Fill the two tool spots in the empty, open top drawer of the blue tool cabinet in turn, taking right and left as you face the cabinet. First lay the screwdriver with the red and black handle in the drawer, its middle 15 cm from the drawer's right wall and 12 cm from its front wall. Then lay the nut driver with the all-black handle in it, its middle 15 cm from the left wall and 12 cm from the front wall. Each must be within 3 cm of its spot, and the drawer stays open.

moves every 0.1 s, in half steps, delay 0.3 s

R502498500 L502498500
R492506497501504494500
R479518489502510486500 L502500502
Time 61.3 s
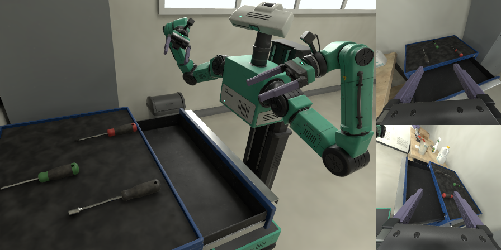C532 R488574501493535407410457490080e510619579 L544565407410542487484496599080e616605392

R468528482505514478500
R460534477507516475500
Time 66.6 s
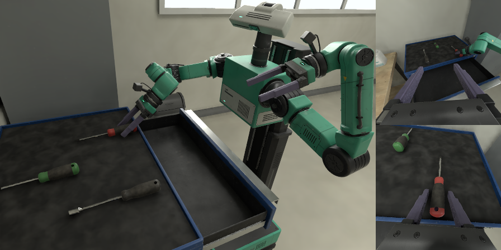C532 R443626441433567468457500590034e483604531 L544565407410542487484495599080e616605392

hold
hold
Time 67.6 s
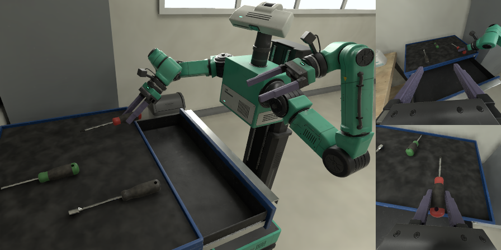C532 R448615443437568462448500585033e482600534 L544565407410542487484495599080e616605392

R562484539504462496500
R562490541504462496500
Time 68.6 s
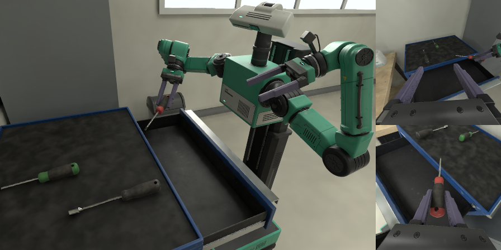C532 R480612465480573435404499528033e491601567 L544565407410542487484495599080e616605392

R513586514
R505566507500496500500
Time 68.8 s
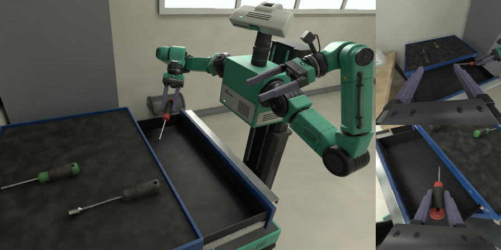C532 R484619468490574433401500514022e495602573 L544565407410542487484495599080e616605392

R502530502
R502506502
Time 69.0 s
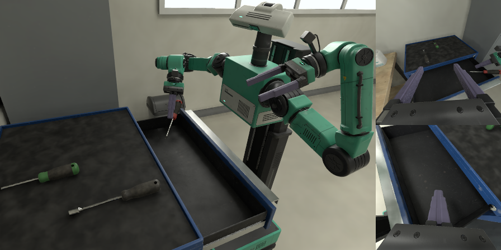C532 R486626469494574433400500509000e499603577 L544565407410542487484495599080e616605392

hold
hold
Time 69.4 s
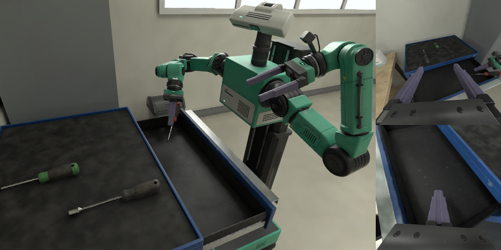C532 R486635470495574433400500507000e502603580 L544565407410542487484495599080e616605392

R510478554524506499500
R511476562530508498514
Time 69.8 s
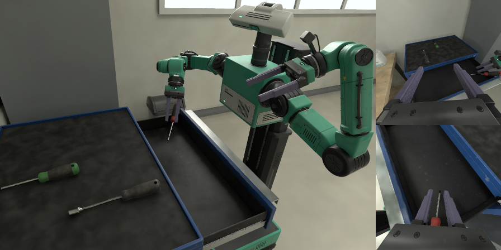C532 R487633474495578437400500508028e502601581 L544565407410542487484495599080e616605392

R509494561530508498500
R510498555525508497500
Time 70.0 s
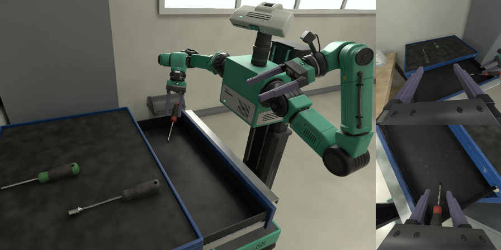C532 R488630482493586449401499512042e502598582 L544565407410542487484496599080e616605392

R509500543516504498500
R507500529510502499500
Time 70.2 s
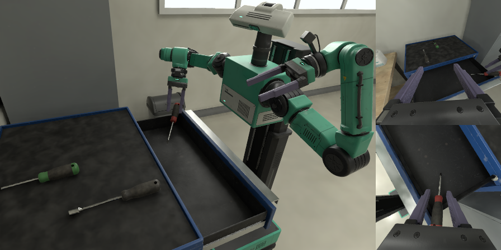C532 R489629488493590458401499514042e501597581 L544565407410542487484495599080e616605392

R504500517
R501500506
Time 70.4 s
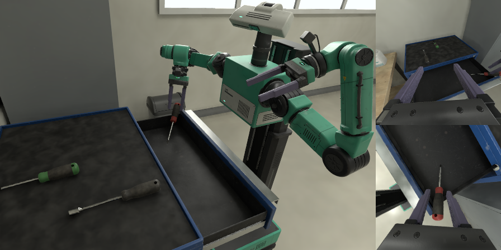C532 R490629495493594468402499518042e501596581 L544565407410542487484495599080e616605392

hold
hold
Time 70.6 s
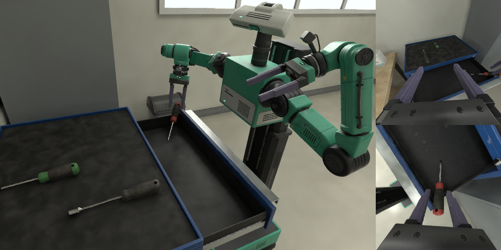C532 R491629497493595471402498518042e502595582 L544565407410542487484495599080e616605392

R498514498500496504500
R497532494501494508500
R497540492501494510500
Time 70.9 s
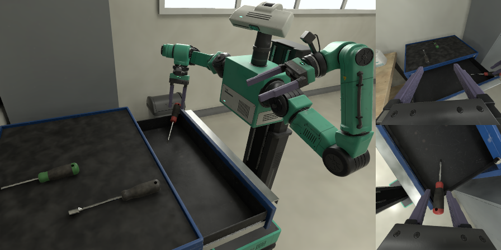C532 R491629498493595471402498518042e503595583 L544565407410542487484495599080e616605392

R497540490499494510500
R497536490499496506500
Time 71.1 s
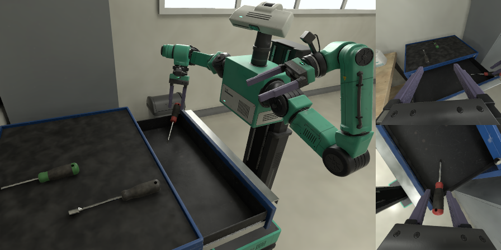C532 R490631497492595471401497517042e503595583 L544565407410542487484495599080e616605392

R497530492
R499522494
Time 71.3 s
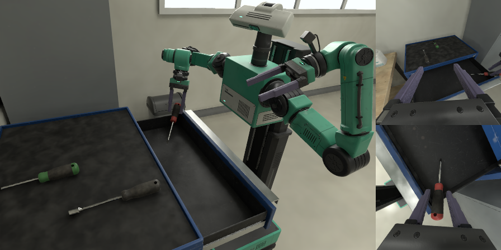C532 R490635496489595471401493515042e503596583 L544565407410542487484496599080e616605392

R500514498
R500506500
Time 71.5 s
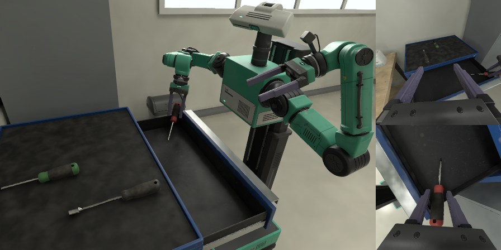C532 R489640495488595471401491513042e503597583 L544565407410542487484495599080e616605392

hold
hold
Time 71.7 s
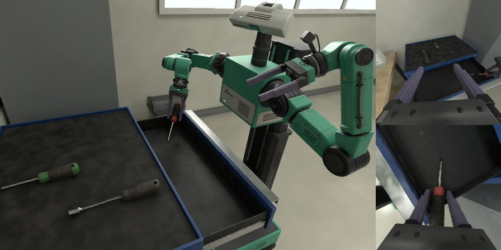C532 R489643494488595471401491513042e503598582 L544565407410542487484496599080e616605392

R502498500500500502460
R502498500500500502460
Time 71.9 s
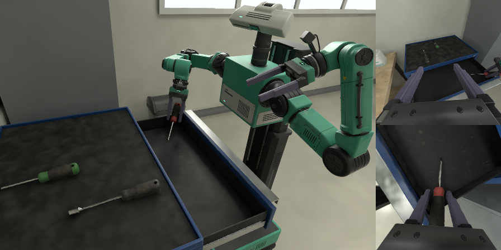C532 R489644494488595471401491513042e503598582 L544565407410542487484496599080e616605392

R502498502500500500463
hold
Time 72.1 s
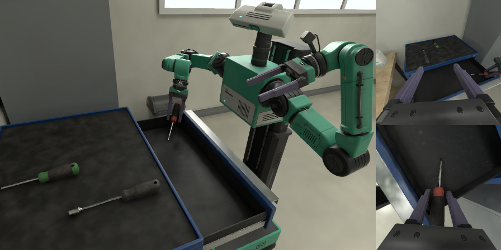C532 R489644494487595471401491513042e503598582 L544565407410542487484496599080e616605392

hold
hold
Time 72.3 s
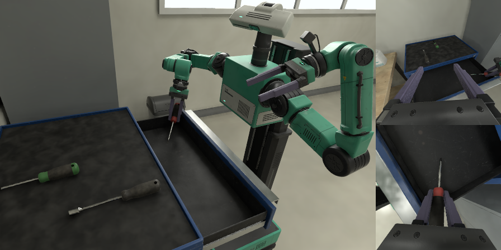C532 R489643494487595471401490513027e502598582 L544565407410542487484495599080e616605392

R499482488
R497468471498500500500
R496470451490498499500
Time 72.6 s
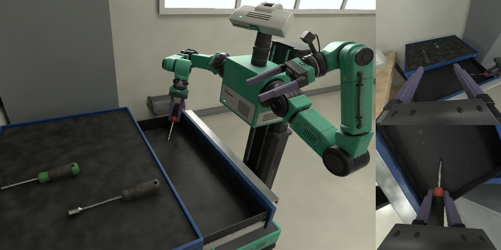C532 R489643494487595471401491513027e503598582 L544565407410542487484495599080e616605392

R494478435480496498500
R492488427474494497500
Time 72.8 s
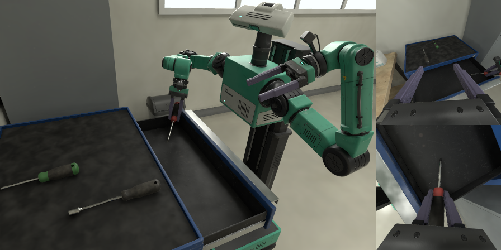C532 R489642493487595471401491513027e501600580 L544565408410542487484496599080e616605392

R495500425470494497500
R494512429468494496500
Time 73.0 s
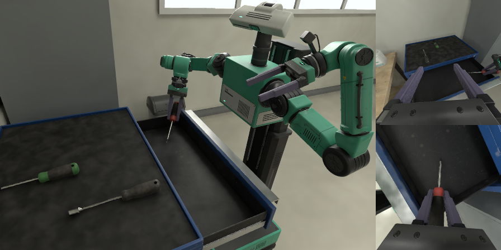C532 R488638485489593466401492512027e497603576 L544565407410542487484495599080e616605392

R494522435468494496500
R496530451472496499500
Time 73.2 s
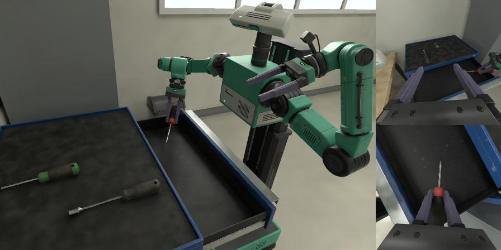C532 R487638477491590457401495510027e495606572 L544565407410542487484495599080e616605392

R499534472480496500500
R499530488
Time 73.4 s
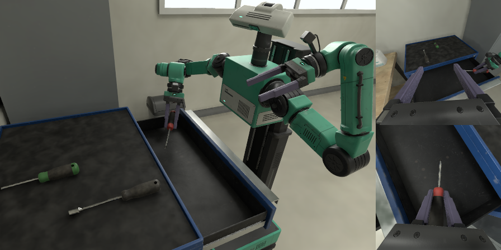C532 R486640469494584447400498508027e495609570 L544565407410542487484495599080e616605392

R500524496496500500500
R502512500
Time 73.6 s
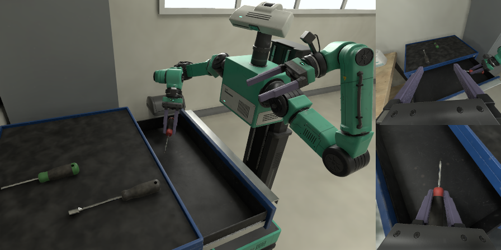C532 R486643464495579439400500507027e496612570 L544565407410542487484495599080e616605392

hold
hold
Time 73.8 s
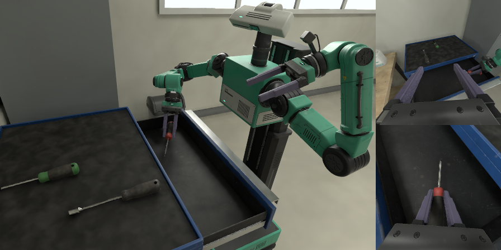C532 R485647463496577437400500506027e498614571 L544565407410542487484496599080e616605392

hold
hold
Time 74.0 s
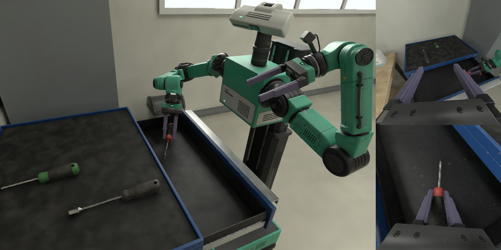C532 R486648463496577437400500507027e498614571 L544565407410542487484495599080e616605392

hold
R500496500
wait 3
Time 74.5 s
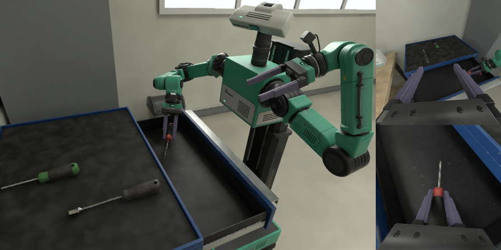C532 R486648463496577437400500507027e498614571 L544565407410542487484495599080e616605392

R502514502
R502528502
R500528504
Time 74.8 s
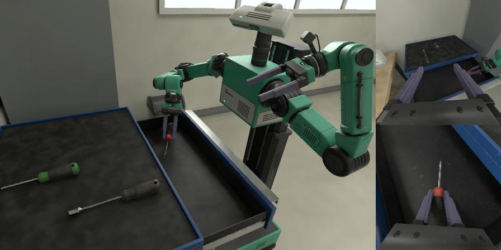C532 R485648463496577437400500507027e498614571 L544565407410542487484495599080e616605392

R502520504500500502537
R502510502
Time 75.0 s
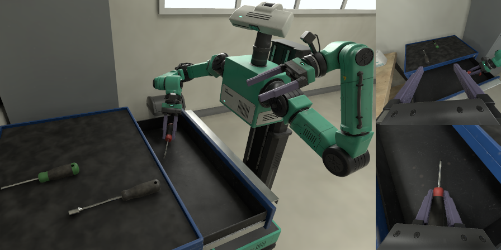C532 R485649463496577437400500507027e498614571 L544565407410542487484495599080e616605392

hold
hold
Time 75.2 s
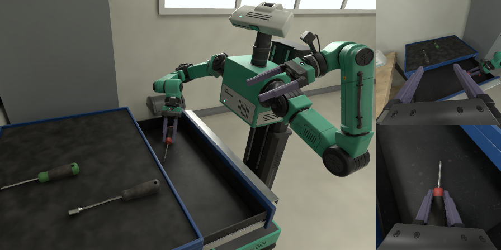C532 R485652463496577436400500507027e499615571 L544565407410542487484495599080e616605392

hold
hold
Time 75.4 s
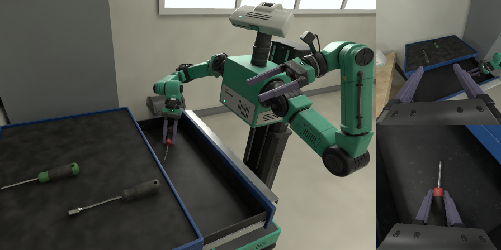C532 R485654463496577436400500506027e499615572 L544565407410542487484495599080e616605392

hold
hold
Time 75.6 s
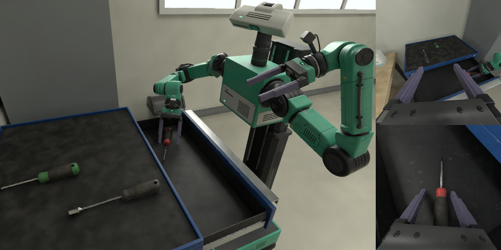C532 R485654463495577436400500507064e499615572 L544565407410542487484495599080e616605392

R502476502 L487508494
R502452502 L468520484500498498500
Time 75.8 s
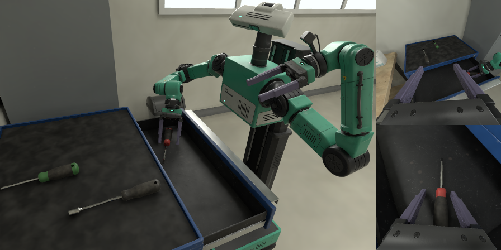C532 R485654463495577436400500507064e499615572 L544565407410542487484495599080e616605392

R500430502 L449530472501492492500
R500412502496502500500 L436540464501488488496
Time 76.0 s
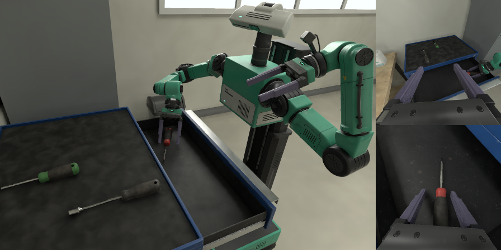C532 R485654463495577436400500507064e499615572 L544565407410542487484495599080e616605392

R500402502488508501500 L430546462502486486500
R498400502480514502500 L428548459502484484492
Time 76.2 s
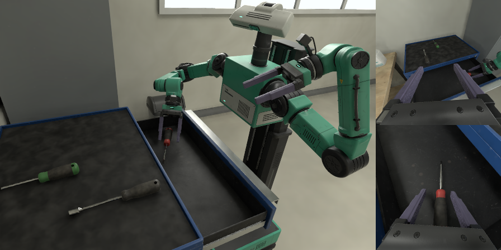C532 R485650463495577436400499507064e499614571 L542566406410543487484495599080e616606393

R500406504477514503500 L428550459502484484500
R500416504479512504500 L428552459502484486495
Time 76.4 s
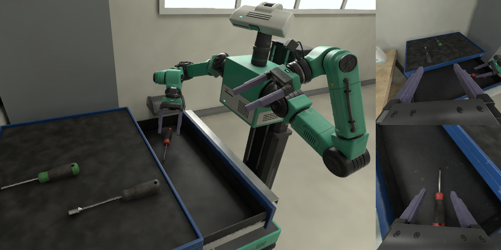C532 R485642463495577436400499507064e497612571 L535570402413546484480495598080e616605393

R500430504484512502500 L426554459502484486500
R500444504486510500500 L426556459502484486500
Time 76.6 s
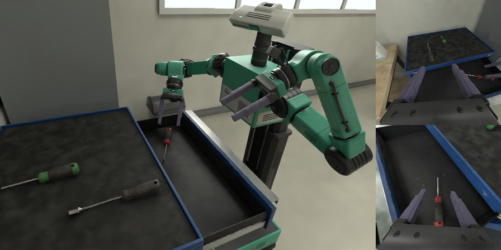C532 R485628463491571431401500513064e497609572 L525577396418553479473496596070e616601391

R500460504 L428556461501486488500
R500474504496502500500 L430556462501490490500
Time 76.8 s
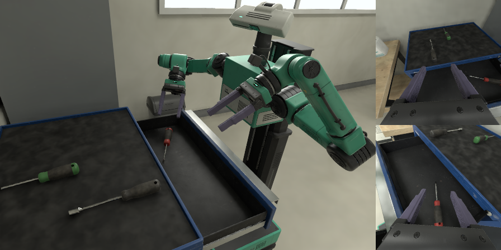C532 R485618464486566426402499518064e497606575 L517583392423558475467497594065e614595390

R502486502 L432558464501494494500
L435558466e459472493
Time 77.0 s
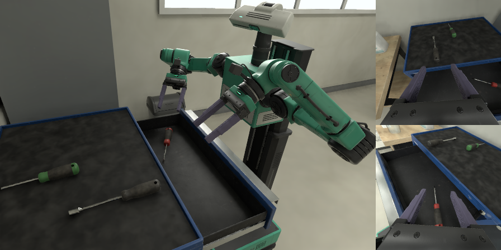C532 R485612464483562423402500522064e498604576 L508590387428563471461498592065e611588388

L445552471e462486494
L452548476e466484496
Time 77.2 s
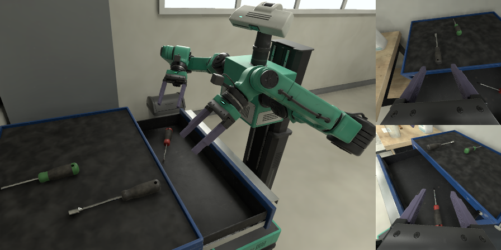C532 R484609464482561422403501523064e498604576 L500597383433567469458500591065e607581387

L464542484
L473534489
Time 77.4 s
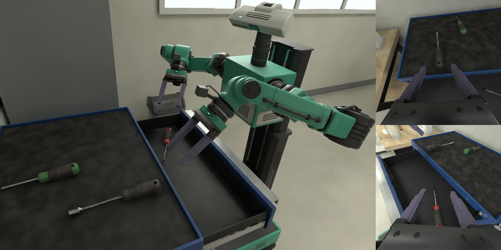C532 R484609464482560422403501523064e498603576 L493603379434568468457500590065e602577387

L483524492
L491516495
